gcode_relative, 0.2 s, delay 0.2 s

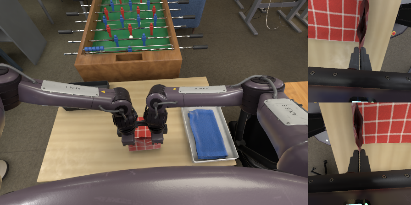R 345 -32 133, -7 0 -100, 100 1 -7, 2. L 346 84 134, -7 1 -100, -100 0 7, 2. Base. Camera 125 -5 814, 52 -4 -85, -7 -100 0

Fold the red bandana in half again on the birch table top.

T1 G91 G1 X30.3 Y0.4 Z-0.5 A0.0 B1.1 C0.0 S0.0
T2 G91 G1 X30.2 Y0.4 Z0.0 A0.1 B1.3 C0.0 S0.1
